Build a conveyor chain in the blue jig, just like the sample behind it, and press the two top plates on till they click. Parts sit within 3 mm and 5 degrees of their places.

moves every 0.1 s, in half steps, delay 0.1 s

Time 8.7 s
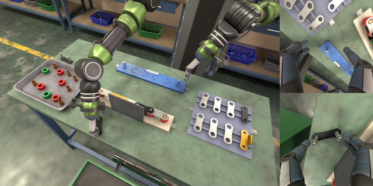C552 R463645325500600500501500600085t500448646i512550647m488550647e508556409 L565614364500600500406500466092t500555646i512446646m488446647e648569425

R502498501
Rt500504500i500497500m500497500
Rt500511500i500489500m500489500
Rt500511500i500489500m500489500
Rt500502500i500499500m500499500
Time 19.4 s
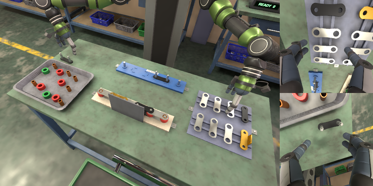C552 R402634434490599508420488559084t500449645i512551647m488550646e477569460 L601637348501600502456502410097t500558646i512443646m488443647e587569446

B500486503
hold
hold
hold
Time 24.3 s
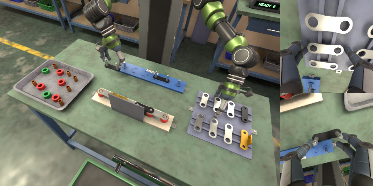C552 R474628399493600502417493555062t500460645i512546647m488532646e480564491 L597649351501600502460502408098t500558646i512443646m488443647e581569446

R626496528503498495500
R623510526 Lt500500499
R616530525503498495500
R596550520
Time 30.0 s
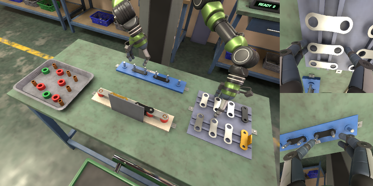C552 R501632405500600500417500556058t500462645i512538647m488537647e463562497 L597649351501600502460502408098t500558645i512443646m488443647e581569446

R373504454t500512500i500488500m500488500
R369504452t500504500m500493500 Lt500500501
R369504452502502501500t500504499i500496499m500496499
R367504451t500503500i500497500m500496500
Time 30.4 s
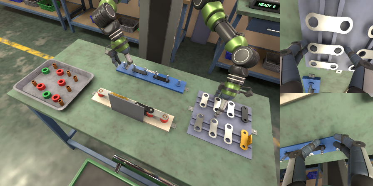C552 R480632397501600500417501556032t500475645i512525647m488524647e478564492 L597650351501600502460502408098t500558645i512443646m488443647e581569446

R367504451t500502500m500498500
R366504452t500505499i500496499m500496499
R368504453t500501500i500499500m500499500
R368504453501502503500t500504499i500496499m500496499
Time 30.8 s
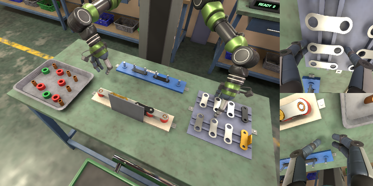C552 R457633388501600500418501557027t500478645i512523647m488521647e480568475 L597649351501600502460502408098t500558646i512443646m488443647e581569446

R371502453t500500501i500498501m500500501 Lt500500499
R371502453t500502500i500498500m500498500
R374502455t500499501m500501501
R389502460
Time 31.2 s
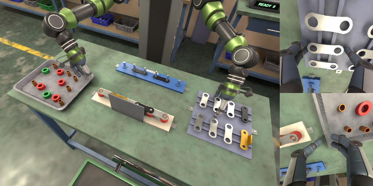C552 R435634380501600501418500557022t500480645i512520647m488520647e471569459 L597650351501600502460502408098t500558645i512443646m488443647e581569446

R410502469499502502500m500501500
R444500481
Ri500501500 Lt500500501
hold
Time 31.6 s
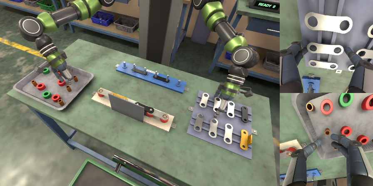C552 R418635373500600501418500558023t500479646i512519646m488520647e460568448 L596649351501600502460502408098t500558645i512443646m488443647e581569446

hold
hold
hold
hold
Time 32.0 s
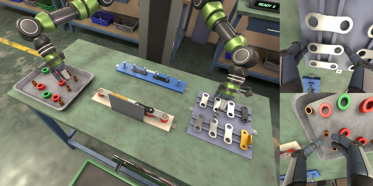C552 R417635373500600500419500558023t500479646i512520646m488520647e460567447 L597649351501600502460502408098t500558646i512443646m488443647e581569446

R503518499
R504536497498498499500 Lt500500499
R504552497
R504552497
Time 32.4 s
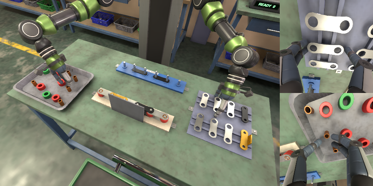C552 R418639373500600500418500558023t500479646i512520646m488520647e460567447 L596649351501600502460502408098t500558645i512443646m488443647e581569446

R502544501
R502534501
R501518503 Lt500500501
R501508503
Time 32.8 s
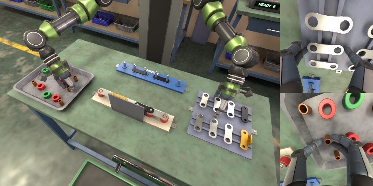C552 R418646372500600500418500557023t500479646i512520646m488520647e458567445 L596650351501600502460502408098t500558645i512443646m488443647e581569446

hold
hold
hold
Rt500505500i500495500m500495500
hold
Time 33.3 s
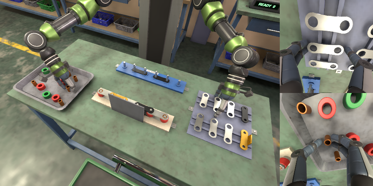C552 R418647372500600500418500557023t500479646i512520646m488520647e458567445 L596649351501600502460502408098t500558646i512443646m488443647e581569446

Rt500505500m500495500 Lt500500499
Rt500505500i500495500m500495500
Rt500505500i500495500m500495500
Rt500505500i500495500m500495500
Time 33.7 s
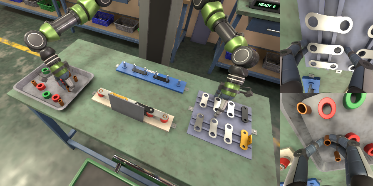C552 R418647372500600500418500557011t500486646i512514647m488514647e458567445 L596650351501600502460502408098t500558645i512443646m488443647e581569446

Rt500500499i500501500m500495500
Rt500504498i500497499m500497499 Lt500500501
Rt500508496i500494497m500495497
hold
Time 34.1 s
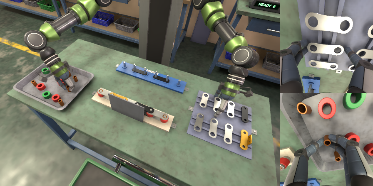C552 R418647372500600500418500557009t500486645i512514647m488512647e458567445 L596650351501600502460502408098t500558645i512443646m488443647e581569446

R504488502m500496498
R508470507
R525454516500494500500t500506498
R550444534500488500500m500495498 Lt500500499
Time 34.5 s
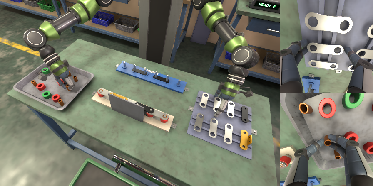C552 R418644373500600500418500557008t500488645i512513646m488512646e459567446 L596649351501600502460502408098t500558646i512443646m488443647e581569446

R575448550500482500500
R592458561500478500500
R601470566500476500500t500508497i500494498m500494498
R604480568501476498500t500509497i500493498
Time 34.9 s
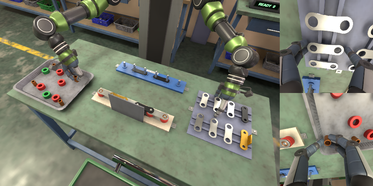C552 R431636381500600500412500548008t500487645i512513646m488512646e468569455 L596650351501600502460502408098t500558645i512443646m488443647e581569446

R604486568501478498500m500493498
R604488568501478498500i500492497m500493497 Lt500500501
R604488568500478500500t500507498i500493498m500494498
R605488571500476500500t500505498i500494498m500495498
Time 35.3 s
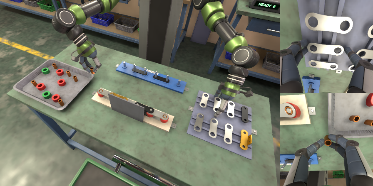C552 R449633393500600500407500536007t500488645i512514647m488512646e478569469 L597650351501600502460502408098t500558645i512443646m488443647e581569446

R605490571500476500500
R603490570501476498500t500507497i500493497
R604488568501478498500t500506497
R602488567501478498500t500506498i500494498
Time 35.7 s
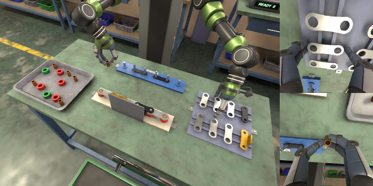C552 R467632404499600500402499522007t500488645i512513646m488512646e484566485 L597649351501600502460502408098t500558646i512443646m488443647e581569446

R594490562500480500500t500507498i500494498 Lt500500499
R578492554500482500500t500508497i500493498m500494498
R554494539t500509496i500492497
R529496522499494497500t500507497i500493497
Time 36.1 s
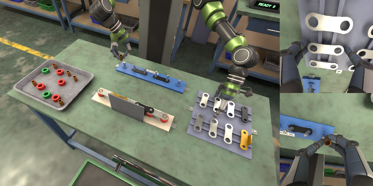C552 R482630415499600500401499511007t500488645i512513647m488512646e481561499 L597649351501600502460502408098t500558645i512443646m488443647e581569446

Rt500505498i500494498m500495498
Lt500500501
hold
hold
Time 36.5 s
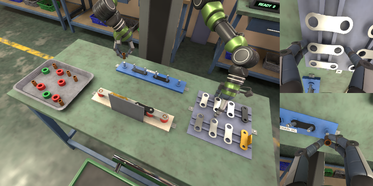C552 R484630417500600500400500509007t500488645i512513647m488512646e479560502 L597650351501600502460502408098t500558645i512443646m488443647e581569446

R500520500
R500538500
R500540500
R500528500
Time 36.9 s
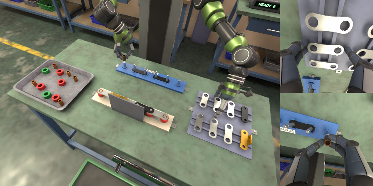C552 R485634416500600500400500509007t500488645i512513647m488512646e479560502 L597649351501600502460502408098t500558646i512443646m488443647e581569446

R499516502
R501514503
R501520503 Lt500500499
R501528503
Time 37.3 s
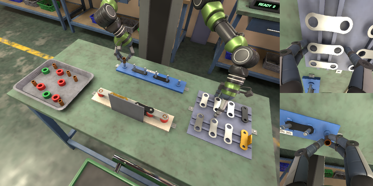C552 R484637416500600500400500509007t500488645i512513647m488512646e479561501 L597649351501600502460502408098t500558646i512443646m488443647e581569446

R501532503
R500532500
R500524500
R500516500 Lt500500501
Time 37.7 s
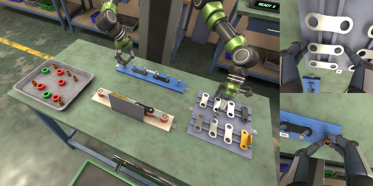C552 R485643416500600500400500509007t500488645i512513647m488512646e478561499 L597650351501600502460502408098t500558645i512443646m488443647e581569446

hold
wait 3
Rt500503499i500497499m500498499
Rt500501500i500499500m500499500
R502498501t500498500i500502500m500501500
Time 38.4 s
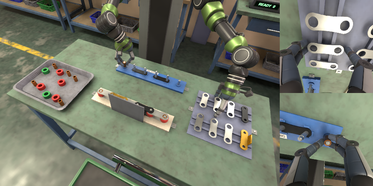C552 R485644416500600500400500509008t500488645i512514647m488512646e478562499 L597649351501600502460502408098t500558646i512443646m488443647e581569446

R500494500t500497500i500503500m500503500 Lt500500499
R500480500t500496500i500504500m500504500
R495466497t500494500i500506500m500506500
R474456481500508500500i500504500m500506500
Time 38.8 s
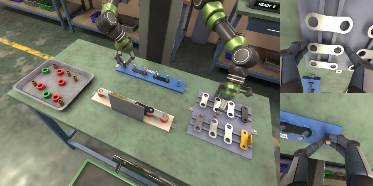C552 R485643416500600500400500509013t500485645i512516647m488515647e478561499 L597649351501600502460502408098t500558645i512443646m488443647e581569446

R448456462500518500500t500496500m500504500
R420468443500528500500
R405482432502534501500 Lt500500501
R395496429502536501500
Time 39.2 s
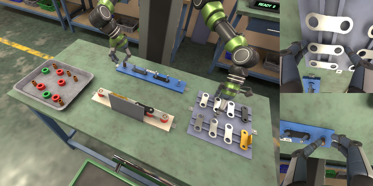C552 R477636411500600500402500518023t500480645i512520647m488520647e483563495 L597649351501600502460502408098t500558645i512443646m488443647e581569446

R391502432502536501500
R387506441500536500500
R384506450499538502500
R380506462499538502500
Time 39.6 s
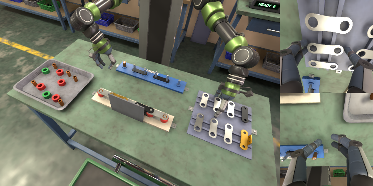C552 R459636399501600501408500538024t500479645i512520647m488520647e483567480 L597649351501600502460502408098t500558646i512443646m488443647e581569446

R376506469499536502500 Lt500500499
R374506477499536502500
R378504482499534502500
R393504487501530503500
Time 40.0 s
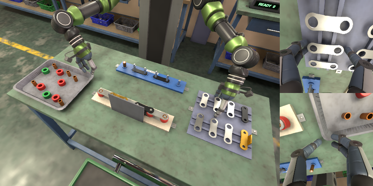C552 R438637392501600500418501558024t500479645i512520647m488520647e478569468 L597650351501600502460502408098t500558645i512443646m488443647e581569446

R416502491501524503500
R447500496502516501500
Lt500500501
hold
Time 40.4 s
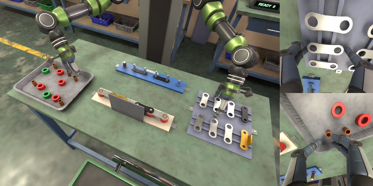C552 R422638390501600501428500570024t500479645i512520647m488520647e472569460 L596649351501600502460502408098t500558645i512443646m488443647e581569446

R502498501499500502500
hold
R502504501
R502522501
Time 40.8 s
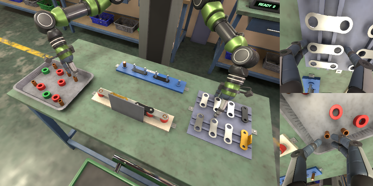C552 R421638390500600501429500570024t500479645i512520647m488520647e471569460 L597649351501600502460502408098t500558646i512443646m488443647e581569446

R502544501497500501500
R502550501 Lt500500499
R502544501
R500526500
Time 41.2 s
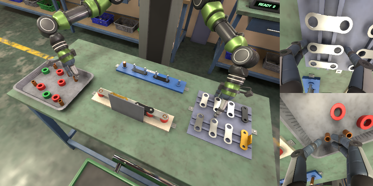C552 R422643389500600500429500570024t500479645i512520647m488520647e471569460 L596649351501600502460502408098t500558646i512443646m488443647e581569446

R501512503
hold
Lt500500501
hold
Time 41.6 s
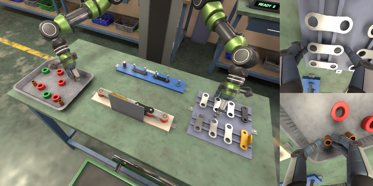C552 R422647389500600499429500570024t500479645i512520647m488520647e470569459 L596650351501600502460502408098t500558645i512443646m488443647e581569446

Rt500504500i500495500m500496500
Rt500505500m500495500
Rt500505500i500495500m500495500
Rt500505500i500494500m500495500
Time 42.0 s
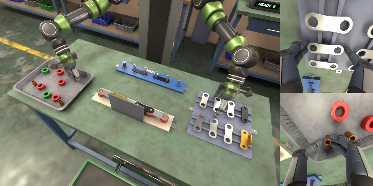C552 R422647390500600499429500570017t500483645i512517647m488517647e470569459 L596649351501600502460502408098t500558646i512443646m488443647e581569446

Rt500505500i500494500m500495500
Rt500505500i500494500m500495500 Lt500500499
Rt500499500i500500499m500495500
Rt500502499i500497499m500498499
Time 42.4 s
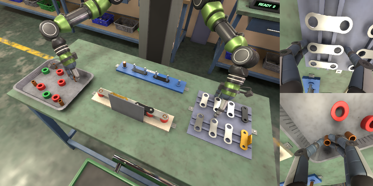C552 R422647389500600499429500570009t500486646i512513648m488513647e470569459 L597649351501600502460502408098t500558645i512443646m488443647e581569446

Rt500506497i500494497m500497498
Rt500510497i500493498m500496498
R502496501t500509497 Lt500500501
R509478500i500493498
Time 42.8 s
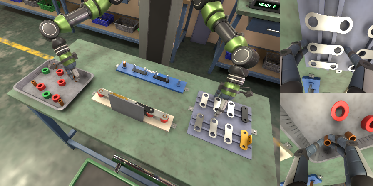C552 R422647390500600499429500570008t500487645i512513647m488512646e470569459 L596650351501600502460502408098t500558645i512443646m488443647e581569446

R521458500t500506497m500495498
R553446499500494500500i500492497
R586446497500490500500
R614458496500486500500
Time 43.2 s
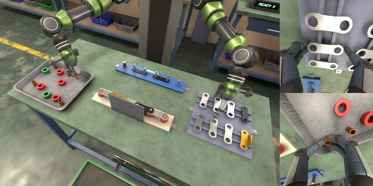C552 R427640389500600499428500569007t500487645i512513647m488512646e473569461 L596649351501600502460502408098t500558646i512443646m488443647e581569446

R628470495500486500500t500507498i500492497 Lt500500499
R633482495501486498500t500508497i500491497m500494498
R635488494499486497500t500509497
R634490493499484497500m500493497
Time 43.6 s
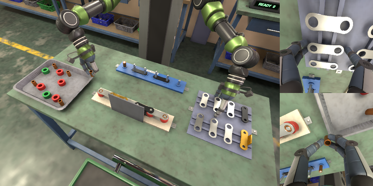C552 R448635388499600500422499563007t500487645i512513647m488511646e479569471 L597650351501600502460502408098t500558645i512443646m488443647e581569446

R635492494498484499500
R635492494498484499500i500491496 Lt500500501
R635492494499486497500
R635492494499486497500
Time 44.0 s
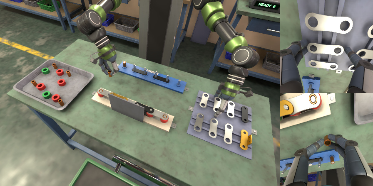C552 R472634387499600500417499555007t500488645i512512647m488511646e478568480 L597650351501600502460502408098t500558645i512443646m488443647e581569446

R635492494499486497500
R635494494501486498500
R636492492499486497500
R636492492499484497500
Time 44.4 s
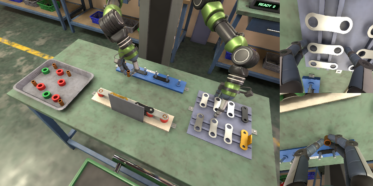C552 R495633386499600500412499548007t500487645i512512647m488511646e472568480 L597649351501600502460502408098t500558646i512443646m488443647e581569446

R636492492499484497500 Lt500500499
R636492492501484498500
R636492492500486500500
R636492492498486499500
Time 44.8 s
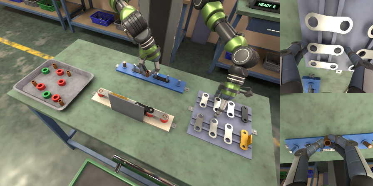C552 R521632385499600500408499539007t500487645i512512647m488511646e469569470 L597650351501600502460502408098t500558645i512443646m488443647e581569446

R636492492499486497500
R635492494499486497500 Lt500500501
R631490494501486498500
R614492496501486498500
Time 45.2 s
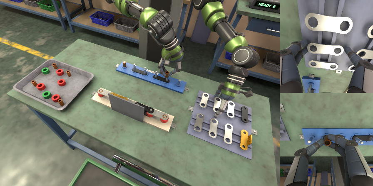C552 R541631383499600500405499532007t500487645i512512647m488511646e474569461 L597650351501600502460502408098t500558645i512443646m488443647e581569446

R591492495501490498500
R556496498
R527496501t500508497i500492497m500495498
Rt500506498i500493498m500496499
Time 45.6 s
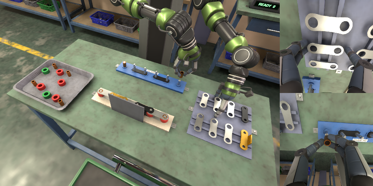C552 R556630383499600500404499527007t500487645i512512647m488511646e482569452 L597649351500600502460502408098t500558646i512443646m488443647e581569446

R499498502498498499500
R499498502 Lt500499499
hold
R499502502
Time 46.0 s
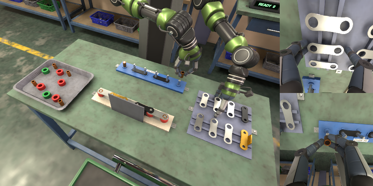C552 R557630383500600500403500526007t500487645i512513647m488511646e482569452 L597650351500600502460502408098t500558645i512443646m488443647e581569446

R496518503
R495536502
R495536502 Lt500501501
R496526503
